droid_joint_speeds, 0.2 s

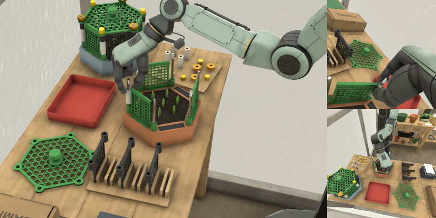R joints 55 22 79 33 -75 -44, 529 -422 152, 10 9 -99, 98 -19 8, 3, tips 20 41 148, 22 71 150, 8 54 76, -14 52 67. Torso joints 785. Camera 939 583 1038, -35 -66 -67, -90 44 3

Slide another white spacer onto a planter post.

[0.00, -0.01, -0.14, 0.03, 0.13, -0.09, 1.00, 0.000, 0.000, 0.000, 0.000, 0.000, 0.000, 0.000, 0.000, 0.000, 0.000, 0.000, 0.000, 0.000]
